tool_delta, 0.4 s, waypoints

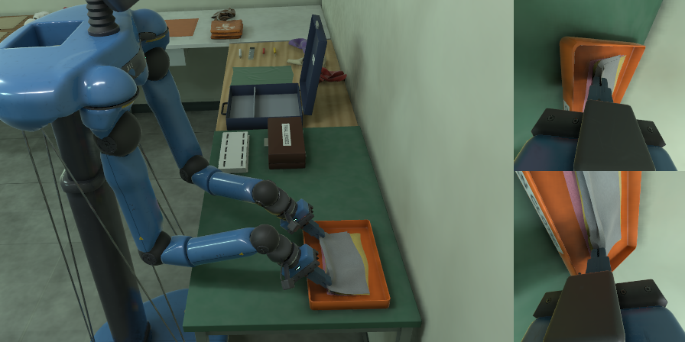R 138 1028 975, 71 70 -1, 70 -71 -1, 2. L 141 1028 1169, 70 71 -1, 71 -70 -1, 2. Base. Camera 1070, -3 56 83, 100 5 0

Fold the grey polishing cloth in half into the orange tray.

R500494495501500500501 L501496497500500500501 B500501500
